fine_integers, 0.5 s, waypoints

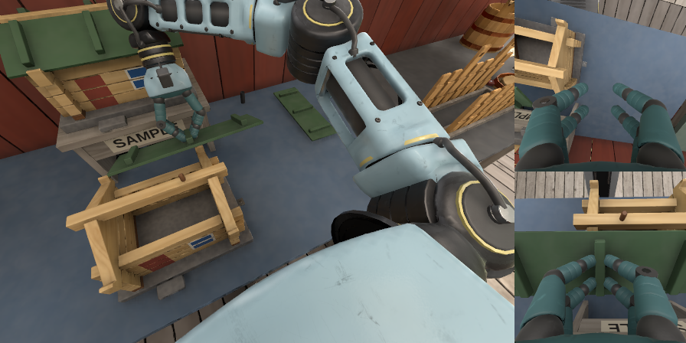R 470 -102 1026, -46 7 -89, 17 99 -1, 7, tips 19 -12 129, 19 12 130, -19 11 130, -19 -12 130. L 419 257 1110, 0 -1 -100, -3 100 -1, 33, tips 19 25 131, 19 -24 131, -19 -25 131, -19 24 131. Base. Camera 113 -41 1338, 47 -33 -81, -57 -82 0
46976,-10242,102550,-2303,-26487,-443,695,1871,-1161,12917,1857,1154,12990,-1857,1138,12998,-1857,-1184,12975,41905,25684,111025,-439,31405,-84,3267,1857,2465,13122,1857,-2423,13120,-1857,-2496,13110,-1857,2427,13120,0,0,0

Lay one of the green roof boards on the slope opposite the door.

48386,-224,101004,-2351,-26467,-579,0,1869,1394,11339,1857,-2628,10140,-1857,-2729,10147,-1857,2621,10128,41924,25795,110993,-437,31393,-98,3295,1857,2430,13099,1857,-2386,13115,-1857,-2507,13104,-1857,2407,13075,-2,10,-1
